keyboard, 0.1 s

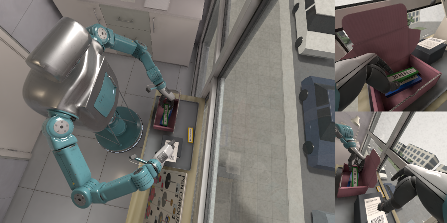R 18 853 119, 11 93 35, 77 -30 56, 52, tips 15 1 124, 15 92 125, 6 43 74. L 20 996 381, -13 88 -46, -96 1 29, 15, tips 16 -27 124, 15 -68 125, 6 -45 63. Base. Camera 1082, 3 94 33, 100 -3 0

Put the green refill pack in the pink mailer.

L> d1 f8 w1 x14
